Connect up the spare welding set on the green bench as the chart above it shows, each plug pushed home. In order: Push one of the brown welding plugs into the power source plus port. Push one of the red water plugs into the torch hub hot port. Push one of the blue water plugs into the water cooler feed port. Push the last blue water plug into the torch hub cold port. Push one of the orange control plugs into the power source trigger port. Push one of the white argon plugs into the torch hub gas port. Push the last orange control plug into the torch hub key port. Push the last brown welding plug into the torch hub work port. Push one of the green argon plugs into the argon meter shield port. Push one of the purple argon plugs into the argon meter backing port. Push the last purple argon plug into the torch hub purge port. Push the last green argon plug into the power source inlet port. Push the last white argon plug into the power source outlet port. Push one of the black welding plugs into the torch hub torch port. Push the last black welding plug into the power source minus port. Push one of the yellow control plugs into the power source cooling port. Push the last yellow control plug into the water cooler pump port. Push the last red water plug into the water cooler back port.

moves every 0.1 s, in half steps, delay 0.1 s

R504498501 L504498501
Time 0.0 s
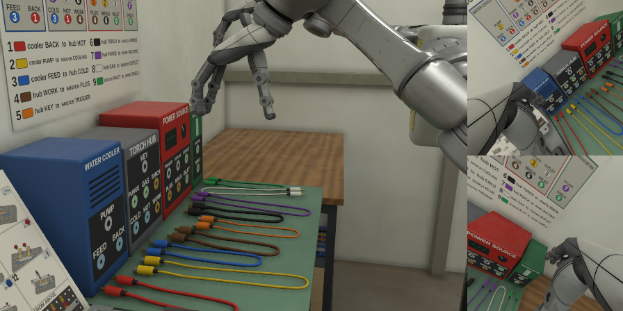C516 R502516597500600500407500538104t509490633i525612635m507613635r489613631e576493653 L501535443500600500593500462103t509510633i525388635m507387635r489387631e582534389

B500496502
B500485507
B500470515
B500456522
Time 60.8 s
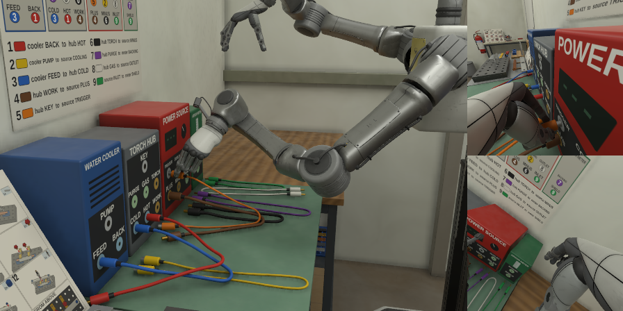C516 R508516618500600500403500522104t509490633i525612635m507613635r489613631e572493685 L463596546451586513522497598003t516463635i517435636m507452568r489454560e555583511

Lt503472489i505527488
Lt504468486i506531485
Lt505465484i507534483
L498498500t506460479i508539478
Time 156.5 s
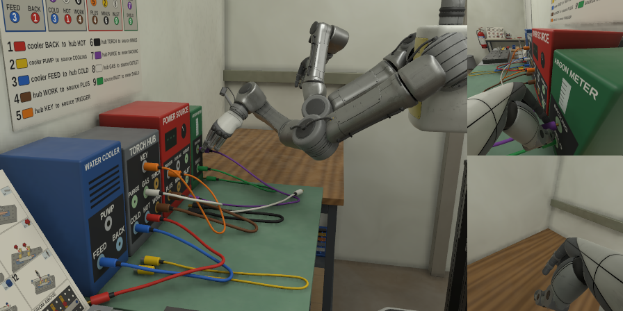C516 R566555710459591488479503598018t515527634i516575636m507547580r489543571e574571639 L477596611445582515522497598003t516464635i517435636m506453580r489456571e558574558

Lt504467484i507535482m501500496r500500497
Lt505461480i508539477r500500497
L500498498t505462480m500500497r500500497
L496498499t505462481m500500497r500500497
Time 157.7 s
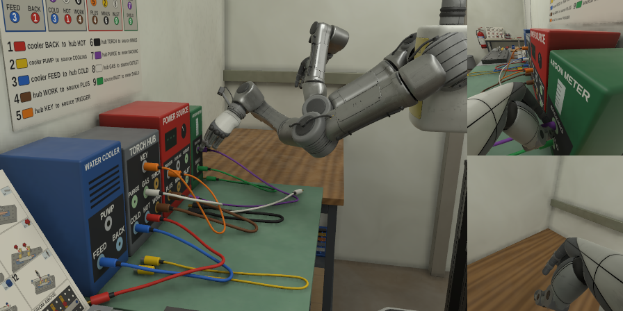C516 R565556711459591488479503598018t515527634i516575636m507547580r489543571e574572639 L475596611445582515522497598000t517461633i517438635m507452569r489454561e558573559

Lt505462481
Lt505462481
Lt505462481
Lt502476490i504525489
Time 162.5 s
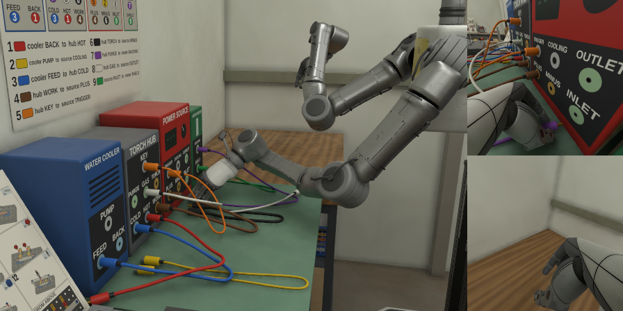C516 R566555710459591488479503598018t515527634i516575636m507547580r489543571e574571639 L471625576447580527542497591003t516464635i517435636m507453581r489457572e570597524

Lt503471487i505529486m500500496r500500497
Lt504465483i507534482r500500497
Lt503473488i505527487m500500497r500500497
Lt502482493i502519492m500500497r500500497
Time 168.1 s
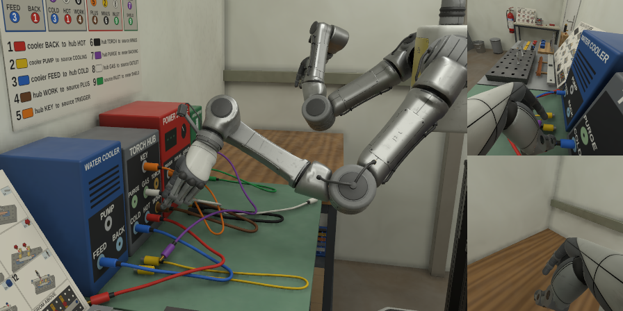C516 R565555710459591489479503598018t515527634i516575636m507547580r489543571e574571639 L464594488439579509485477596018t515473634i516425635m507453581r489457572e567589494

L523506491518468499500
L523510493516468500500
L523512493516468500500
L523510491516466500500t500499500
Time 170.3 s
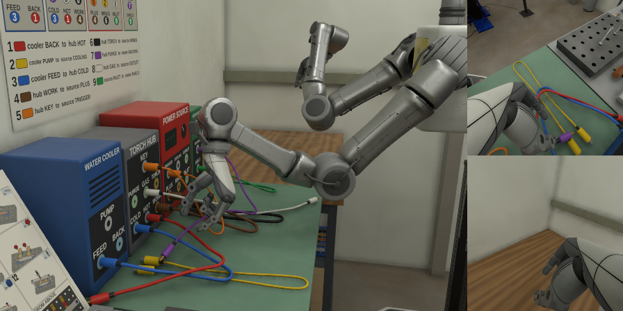C516 R565555710459591488479503598018t515527634i516575636m507547580r489543571e574571639 L478602480438578492427446541017t515472634i516425635m507453581r489457572e562590520

L488512498505496495500
L473526496511494490500t501495499i501505499m500500498r500500499e466464505
L467534493512492488500t500499500i500500501m500500499r500500499e455452513
L467534495512492486500t500497500i500503500e453448513
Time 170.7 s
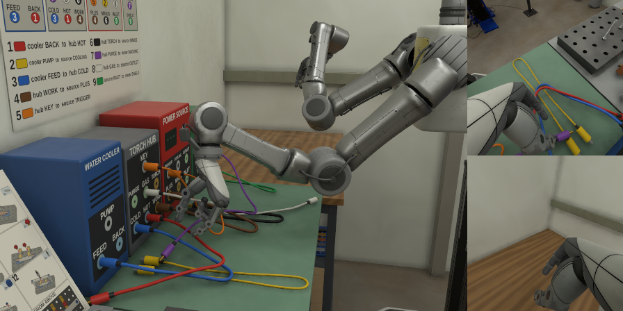C516 R565555710459591488479503598018t515527634i516575636m507547580r489543571e574571639 L474607479443582495422448535013t515470633i517428635m507453579r489457571e556584521

L469532496512492488500t502491498i501509498m500500498r500500498e455446509
L473528498511494490500t500501501i500499500m500500501r500500501e460448506
L480526499t499504501r500500501e470460502
L486522500502498498500i499494501e482474501
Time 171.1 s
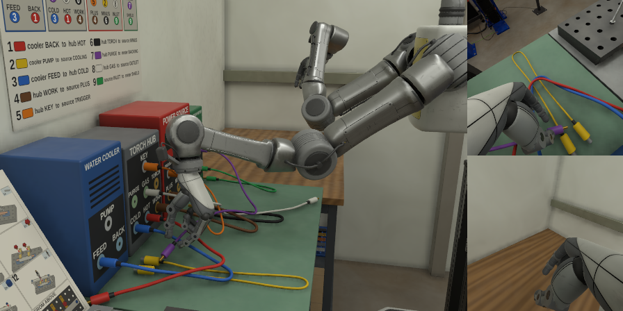C516 R565555710459591488479503598018t515527634i516575636m507547580r489543571e574571639 L467615479450586499417452528014t515470634i517427636m507453580r489457571e549574522

L488520502i499498500e488482498
L490518501
L496512501
hold
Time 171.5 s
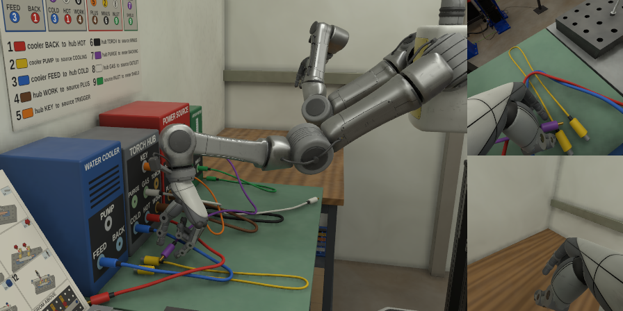C516 R565555710459591488479503598018t515527634i516575636m507547580r489543571e574571639 L465619479450586499417452528015t515471634i516426636m507453580r489457571e547572522

hold
hold
L502500502
L500504502t501497500i500501500
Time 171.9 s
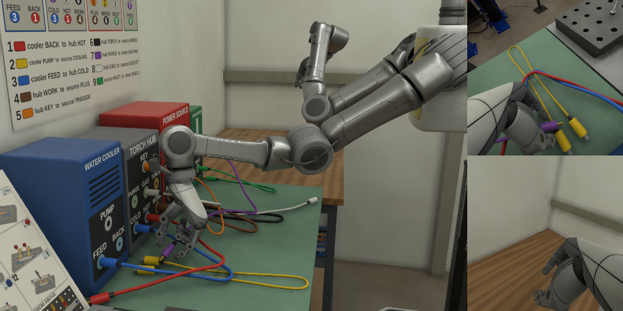C516 R566555710459591488479503598018t515527634i516575636m507547580r489543571e574571639 L465619479450586498417452528015t515472634i516426636m507453580r489457571e547573522

Lt501494500i500504500
Li500504500
Lt501495500i500505500
Lt501496500i501505500
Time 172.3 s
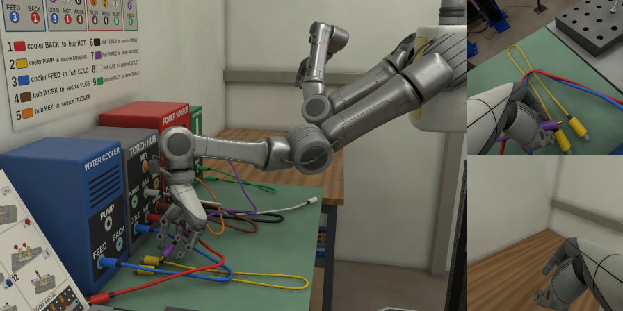C516 R565555710459591488479503598018t515527634i516575636m507547580r489543571e574571639 L465619479450586498417452528007t516466634i516430636m507453580r489457571e547572522

Lt501496500i501505500
Lt501496500i501505500
Lt500499500i500501500
Lt503485494i502515494m500500498r500500499
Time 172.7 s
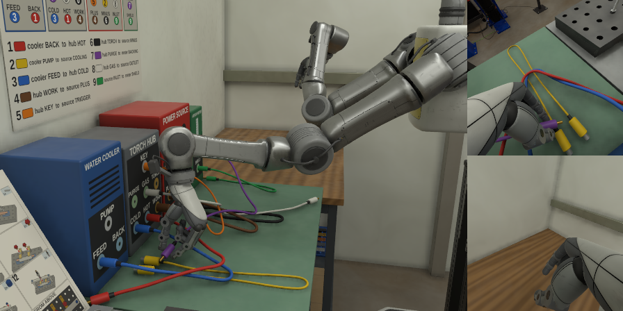C516 R565555710459591488479503598018t515527634i516575636m507547580r489543571e574571639 L465619479450586498417452528003t516463635i517434636m507453580r489457571e547572522

Lt506470487i505530486m500500496r500500497
Lt508461479i507538478
Lt505462480m500500497r500500497
Lt504463480i507538479m500500497r500500497
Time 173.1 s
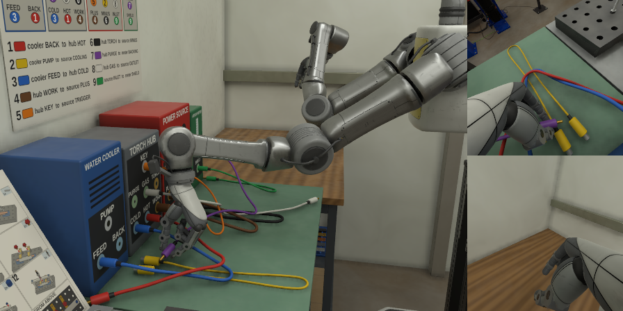C516 R565555710459591488479503598018t515527634i516575636m507547580r489543571e574571639 L465619479450586498417452528000t517460633i518436635m507453576r489457568e547572522

Lt504464481m500500497r500500497
Lt504464481m500500497r500500497
L504494501500502500500t504464481m500500497r500499497
L507476503494512501500t504464481m500500497r500499497
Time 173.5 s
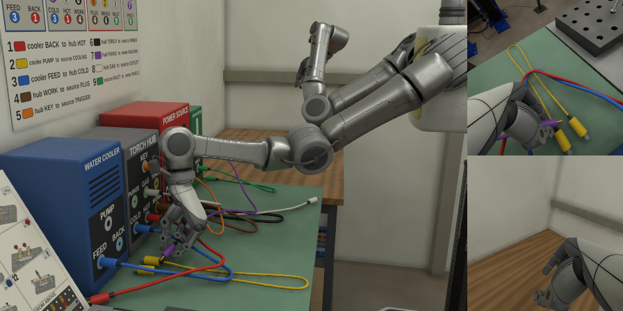C516 R565555710459591488479503598018t515527634i516575636m507547580r489543571e574571639 L465619479450586499417452528000t517460633i518435635m507453573r489456564e547573522

L509458505488522504500t504464481m500500497r500499497
L507452509484528504500t504464481m500500497r500499498
L505456509484532504500t504464481m500499497
L503464510482534505500t504464481r500498499
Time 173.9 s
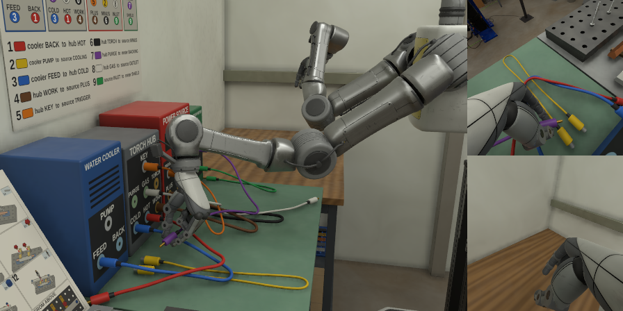C516 R566555710459591488479503598018t515527634i516575636m507547580r489543571e574571639 L466610480447585501427454551000t517460633i518435635m507452568r489455561e551578524

L501470510482534505500t504464481
L499474510482534505500t504464481
L499476510482534505500t504464481
L499478510480536505500t504464481
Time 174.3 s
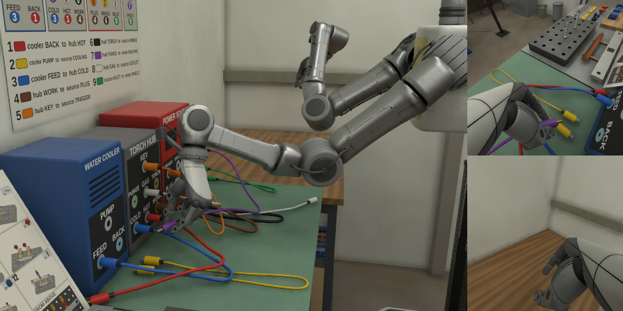C516 R565555710459591488479503598018t515527634i516575636m507547580r489543571e574571639 L465605482445584503442459570000t517460633i518435635m507452568r489453560e556583525

L500478512480536505500t504464481
L500478512483534507500t504464481
L499480510483534507500t504464481
L495482511482534505500t504464481
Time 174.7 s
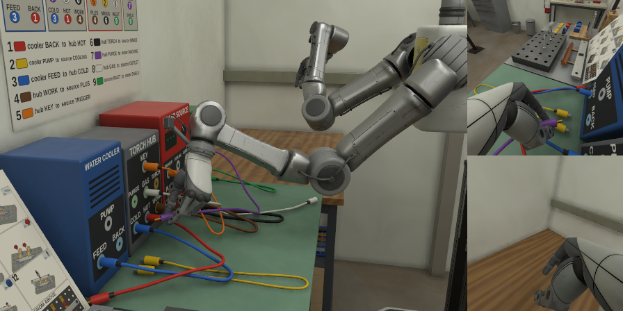C516 R566555710459591488479503598018t515527634i516575636m507547580r489543571e574571639 L465601485443582506463468587000t517460633i517436635m507452568r489453560e561589523

L495484511482534505500t504464481
L495484511482534505500t504464481
L494484511483536507500t504464481e523520475
L492486511483536507500t504464481
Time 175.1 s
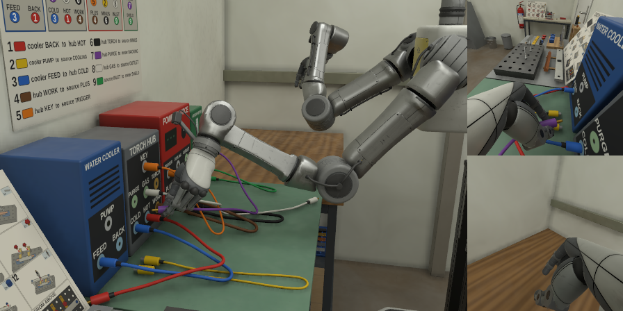C516 R565555710459591488479503598018t515527634i516575636m507547580r489543571e574571639 L463598487443582510488480597000t517460633i517436635m507452568r489453560e565593519

L492488511483534507500t504464481i508539478
L492490511482534505500t504464481
L488490514482534505500t504464481
L476496514486528504500t504464481
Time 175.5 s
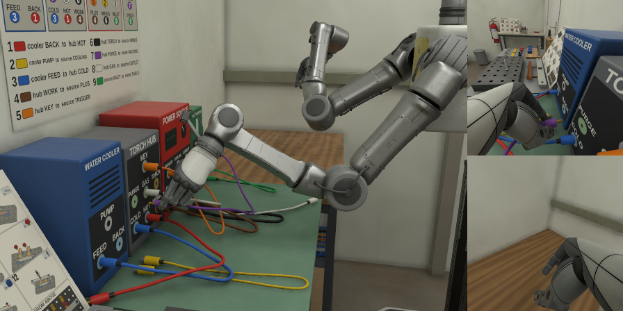C516 R566555710459591488479503598018t515527634i516575636m507547580r489543571e574571639 L460596490443581513513492599000t517460633i517436635m507452568r489453560e569596514

L467502513490520503500t504464481
L477502509496512503500t504464481
L492500503t504464481
L502496500500500502500t504464481
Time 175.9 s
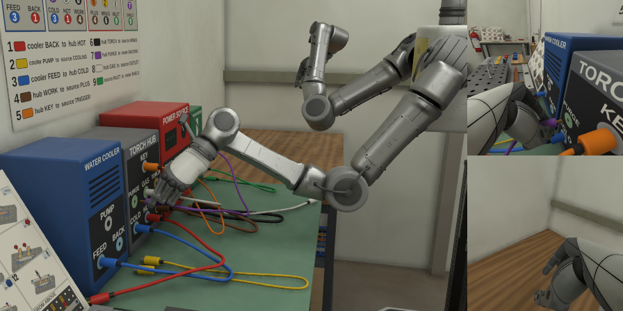C516 R565555710459591488479503598018t515527634i516575636m507547580r489543571e574571639 L455597492444581516522497597000t517460633i517436635m507452568r489453560e569595513

Lt504464481
Lt504464481
Lt503464481
Lt503464481
L502498500t503464481
L500498500t503464481
L492502503t503464481
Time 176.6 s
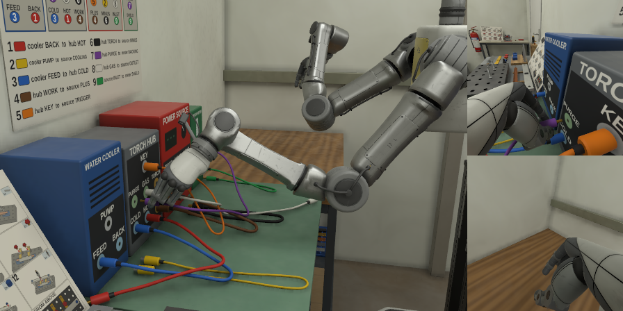C516 R565555710459591488479503598018t515527634i516575636m507547580r489543571e574571639 L456597492443581515522497598000t517460633i517436635m507452568r489453560e569595513

L485504506t503464482
L485502508t503464482
L489498506t503464481
L492498503t503464481
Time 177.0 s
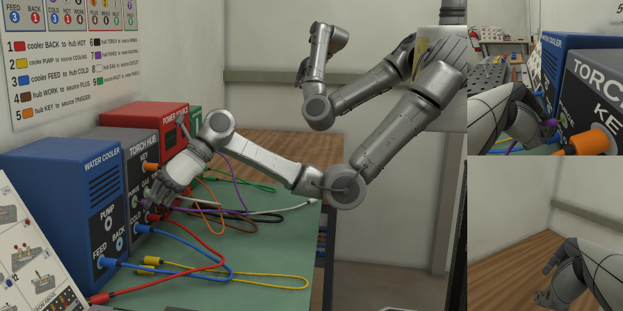C516 R565555710459591488479503598018t515527634i516575636m507547580r489543571e574571639 L452598493443581515522497598000t517460633i517436635m507452568r489453560e567594514

L494498501t503464481
L496498501t503464482
Lt503464482
Lt503464481
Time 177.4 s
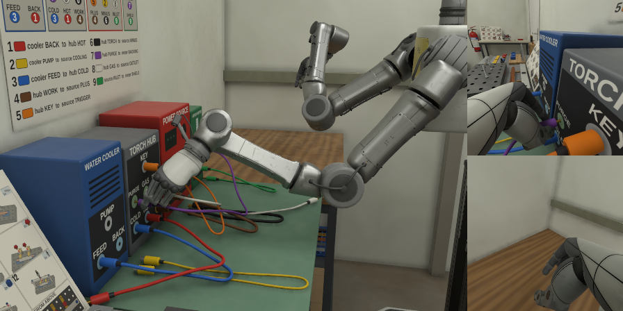C516 R566555710459591488479503598018t515527634i516575636m507547580r489543571e574571639 L451598493443581515522497598000t517460633i517436635m507452568r489453560e566593514

Lt503464481
L498496502t503464482
L494496503t503464482
L488494504t503464482
L484494504t503464482
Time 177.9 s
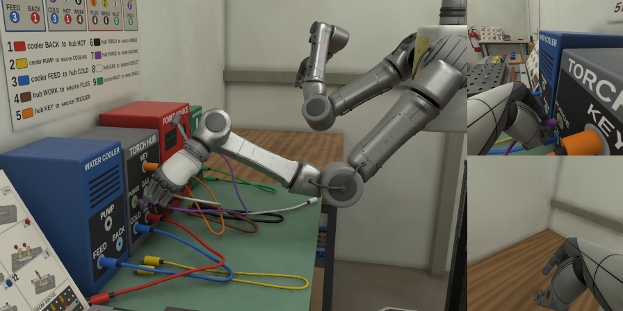C516 R566555710459591488479503598018t515527634i516575636m507547580r489543571e574571639 L450598493443581515522497598000t517460633i517436635m507452568r489453560e565592514

L484496504t503464482
L482496505t503464481
L479496505t503464481
L484498504t503464481
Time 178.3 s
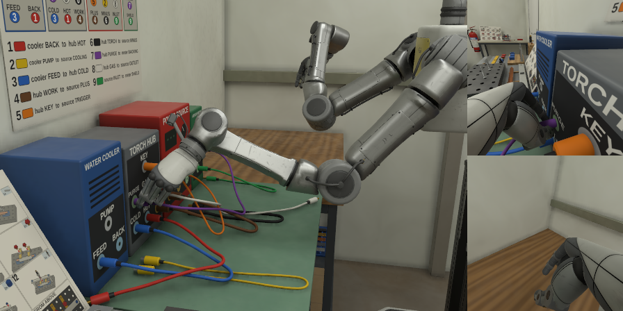C516 R566555710459591488479503598018t515527634i516575636m507547580r489543571e574572639 L448598493444581515522497598000t517460633i517436635m507452568r489453560e563591514

Lt505463480i508537479
L494496503t505463480
L500496502t505463480
L500496502t505463480e501500492
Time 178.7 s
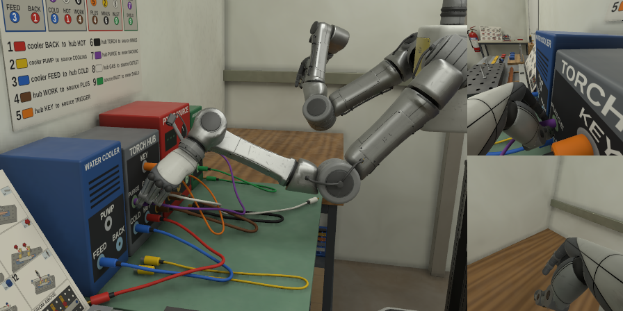C516 R565555710459591488479503598018t515527634i516575636m507547580r489543571e574572639 L448598493444581515522497598000t517460633i517436635m507452568r489453560e564591515

L500496502t505463481
Lt505464481
Lt505463481
Lt503470486i506531485
Lt501488496i502513496
Lt500501500i500499500
hold
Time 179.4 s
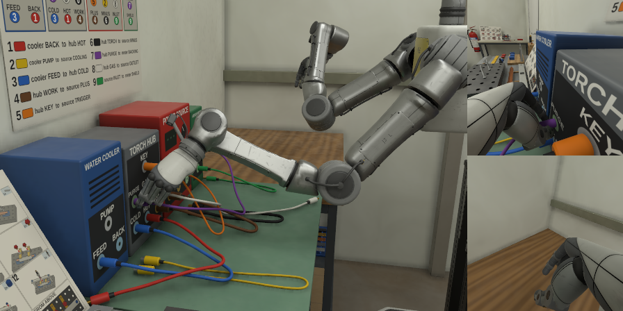C516 R566555710459591488479503598018t515527634i516575636m507547580r489543571e574572639 L448598493443581515522497598001t517461634i517435635m507452568r489453560e564591513

hold
Lt500500499i500500499
Lt500502500i500499500
Lt499508500i500494500m500500502r500501503
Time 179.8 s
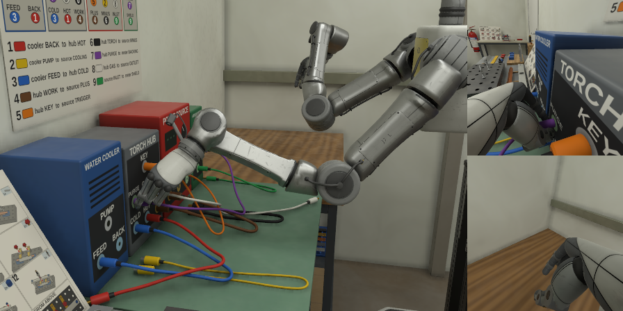C516 R565555710459591488479503598018t515527634i516575636m507547580r489543571e574571639 L448598494443581515522497598004t516463633i517433635m507452568r489453560e564591513

Lt498512500i500489500m500503505r500502506
Lt498511500i499490500m500501507r500503507
Li499495500m499500507r500502507
Lt500502501i500500501m499499507
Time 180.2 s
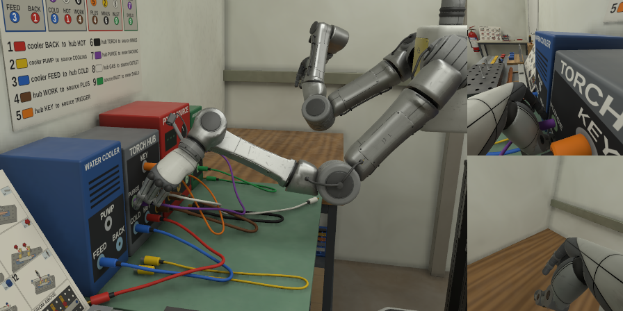C516 R566555710459591488479503598018t515527634i516575636m507547580r489543571e574571639 L448598494443581515522497597020t515474633i516423635m507453574r489456567e564591513

L504494499t500498501i500501500m500500505r500500503
L522468497t501495501i500504500
L541436492t501495500i500506500r500500501
L550410495t501495500
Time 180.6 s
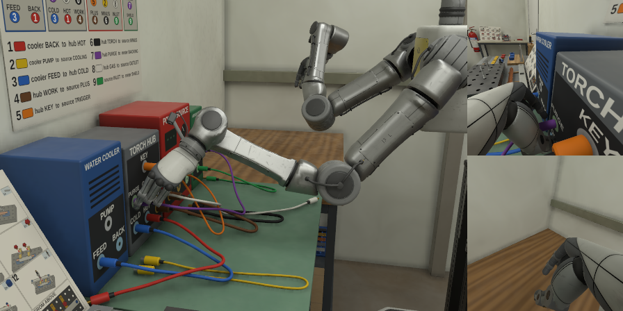C516 R565555710459591488479503598018t515527634i516575636m507547580r489543571e574571639 L452591493443581515522497597015t515471634i516425636m507453579r489456571e564592513

L547400503t501495500i500505500
L543412532500502500500t500498499i500504499
L543434562500502502500t501487496i502515496m500500498r500500498e492494529
L539460587t500499500i500502500m500500501r500500501e502502542
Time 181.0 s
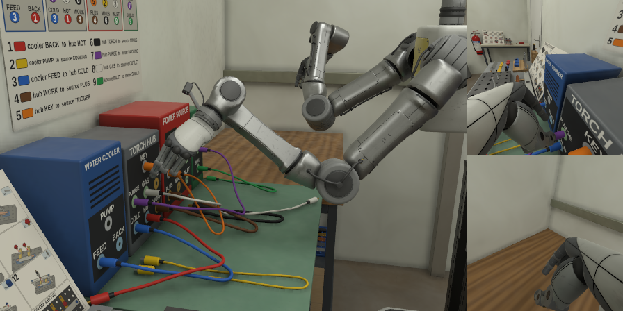C516 R566555710459591489479503598018t515527634i516575636m507547580r489543571e574571639 L460576497443580516523497597009t516467634i517431635m507453580r489456571e563591516

L535484602t500492498i501507498m500500499r500500499e508508553
L532498611500502500500t499507502i499494502m499500502r500500501
L532504611502502502500t499504501
L532508611502502502500
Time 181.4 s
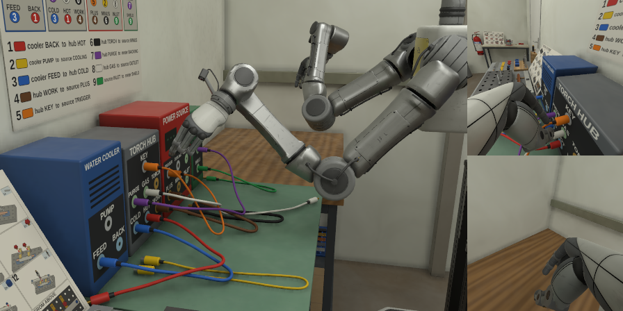C516 R565555710459591488479503598018t515527634i516575636m507547580r489543571e574572639 L467573518442580516524498597003t516464633i517435635m507453580r489456571e566593528

L534512608500502502500e524510557
L532514607500502502500e526508553
L532516607502502502500e526506555
L532516607502502502500e520504544
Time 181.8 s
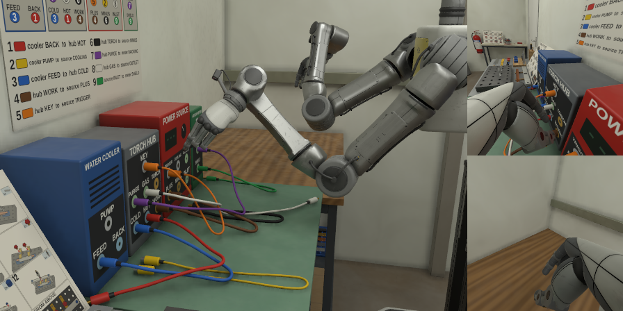C516 R566555710459591488479503598018t515527634i516575636m507547580r489543571e574571639 L474576543440578517525497597007t516467634i517432635m506453581r489456571e572595540

L532516607e512502525
L531516605500502502500e502498512
L531516605502504502500e497494510
L531516605e494490515
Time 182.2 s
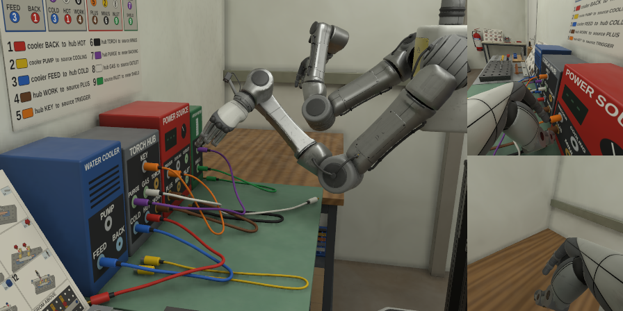C516 R566555710459591488479503598018t515527634i516575636m507547580r489543571e574571639 L479579563439578517525498597007t516467634i517432635m506453581r489456571e574596545

L531516605502504500500e486484516
L531516605e480480515
L531516605502504502500e481478521
L531516605e477472525
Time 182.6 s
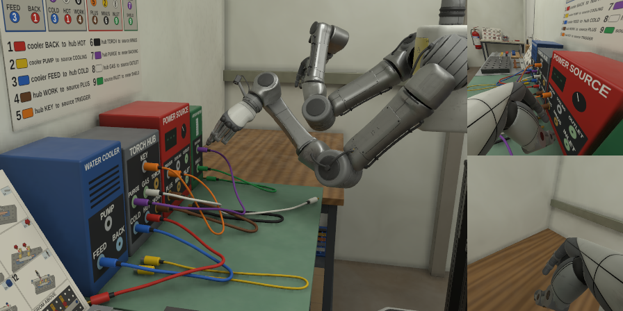C516 R566555710459591488479503598018t515527634i516575636m507547580r489543571e574572639 L485583586439577519527498596007t516467634i517432635m506453581r489456571e571592548

L531516605e474466528
L531520603502502500500e477464536
L528526599502504500500e486466542
L526548583502504500500e490476530
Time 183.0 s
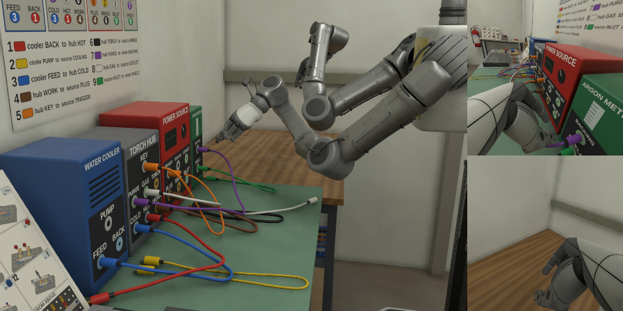C516 R566555710459591488479503598018t515527634i516575636m507547580r489543571e574572639 L491587608438576519527498596007t516467634i517432635m506453581r489456571e567585556

L521574562e490484512
L515598536502502500500e489492492
L510602517e488496484
L504570501e490498485
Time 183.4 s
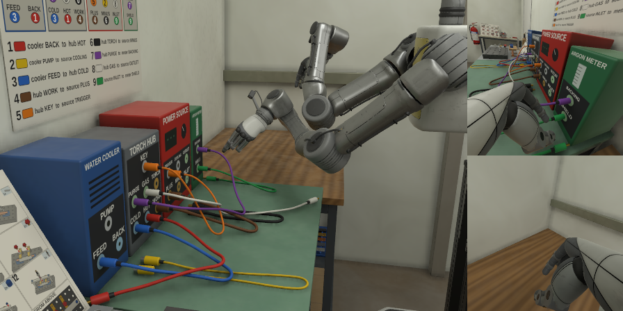C516 R566555710459591488479503598018t515527634i516575636m507547580r489543571e574571639 L495606621437575520528498596007t516467634i517432635m506453581r489456571e565584556

L501528496
hold
hold
hold
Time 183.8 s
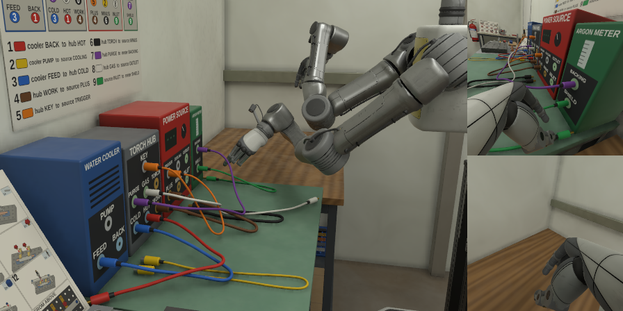C516 R566555710459591488479503598018t515527634i516575636m507547580r489543571e574571639 L496610621437575521529498596007t516467634i517432635m506453581r489456571e565584555

hold
L499498496
L499498496
hold
hold
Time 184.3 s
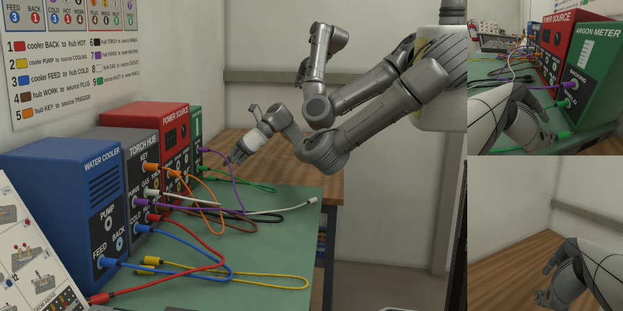C516 R566555710459591488479503598018t515527634i516575636m507547580r489543571e574571639 L495610620438575521529497596007t516467634i517432635m506453581r489456571e565584555

L477516505500498500500e490482514
L451534513e479464525
L443540514500498500500e474454530
L453538511502498500500e476456530
